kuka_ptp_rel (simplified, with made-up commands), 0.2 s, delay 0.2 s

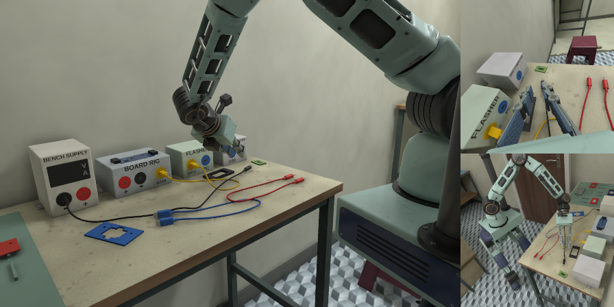R joints -66 44 -33 106 133 -46 126, 543 144 80, 52 -61 -59, -75 -66 1, 24. Torso joints 262. Camera -280 525 340, 88 -39 -28, -42 -91 -4

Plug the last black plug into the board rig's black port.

PTP_REL {A1 1.14, A2 1.92, A3 0.29, A4 -0.86, A5 0.66, A6 0.35, A7 0.93}
